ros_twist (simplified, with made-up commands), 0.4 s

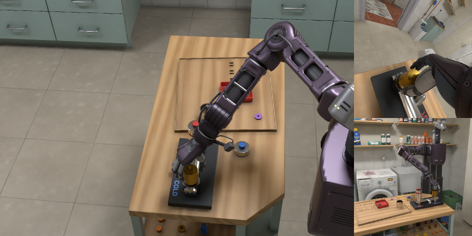R 470 -149 106, -1 0 -100, 72 69 -1, 51, tips 13 8 105, 20 71 106, 5 71 105, -8 34 56, -18 33 49. Base. Camera 118 745 1319, 27 -64 -72, -94 -34 -6

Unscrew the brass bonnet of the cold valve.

twist: {linear: {x: 0.004, y: -0.002, z: 0.003}, angular: {x: -0.02, y: 0.00, z: -1.82}}
gripper: {position: 0.051}
thumb: {thumb_x: 0.000, thumb_y: 0.000, thumb_z: 0.000}
index: {index_x: 0.000, index_y: 0.000, index_z: 0.000}
middle: {middle_x: 0.000, middle_y: 0.000, middle_z: 0.000}
ring: {ring_x: 0.000, ring_y: 0.000, ring_z: 0.000}
little: {little_x: 0.000, little_y: 0.000, little_z: 0.000}
cmd_vel: {linear: {x: 0.000, y: 0.000}, angular: {z: 0.000}}
